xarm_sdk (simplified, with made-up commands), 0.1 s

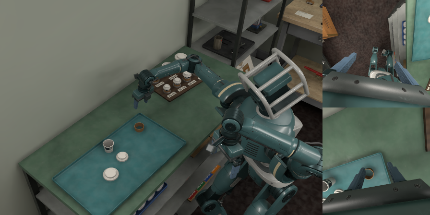R 382 -537 128, 7 -21 -98, -95 -31 0, 63. L 377 176 428, 0 0 -100, 0 -100 0, 110. Base. Camera 952 791 1422, -34 -65 -67, -90 44 2
right.set_servo_cartesian([382.3, -537.4, 128.4, 179.9, -12.6, -71.9])
right.set_gripper_position(484)
left.set_servo_cartesian([377.5, 175.8, 428.2, -180.0, -0.1, 0.0])
left.set_gripper_position(850)
base.move(0.0, 0.0, 0.0)

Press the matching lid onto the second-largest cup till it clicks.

right.set_servo_cartesian([421.3, -498.3, 128.2, 179.9, -12.6, -66.4])
base.move(0.1, 0.0, 0.0)
